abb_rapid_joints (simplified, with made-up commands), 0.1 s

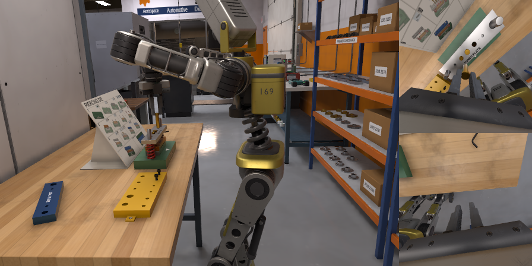R joints 123 85 -106 117 100 -104 12, 337 -385 1083, 0 0 -100, 34 -94 0, 18. L joints 113 24 -100 110 110 -83 35, 364 45 1065, -1 0 -100, -74 -67 0, 19. Torso joints 447. Base. Camera -141 1141 1283, 28 -93 -25, -96 -28 -4
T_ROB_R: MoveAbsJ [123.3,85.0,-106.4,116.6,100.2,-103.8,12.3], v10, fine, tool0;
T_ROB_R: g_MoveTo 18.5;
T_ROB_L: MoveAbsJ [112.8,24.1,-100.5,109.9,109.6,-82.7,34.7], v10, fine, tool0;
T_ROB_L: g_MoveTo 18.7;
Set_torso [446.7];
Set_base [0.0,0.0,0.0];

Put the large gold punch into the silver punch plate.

T_ROB_R: MoveAbsJ [123.3,85.0,-106.4,116.5,100.2,-103.8,12.3], v10, fine, tool0;
T_ROB_L: MoveAbsJ [111.6,15.8,-100.5,99.5,109.9,-82.5,32.6], v500, fine, tool0;
T_ROB_L: g_MoveTo 0.0;
